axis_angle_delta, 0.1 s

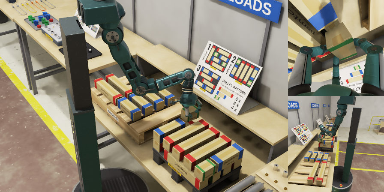R 481 -132 265, 31 10 -95, 64 71 28, 54, tips 0 -25 149, 49 28 153, -22 12 150. Base. Camera -315 -1627 1520, 27 78 -56, 95 -33 -1

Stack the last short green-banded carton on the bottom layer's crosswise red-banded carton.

position: -0.3 -0.3 -0.9; rotation: 0.37 -0.47 0.80 1.7; gripper: 3.9; thumb: 0.1 0.4 -0.1; index: -2.6 -1.3 -0.5; middle: 1.6 -0.1 -0.6
base: 0.0 0.0 0.0
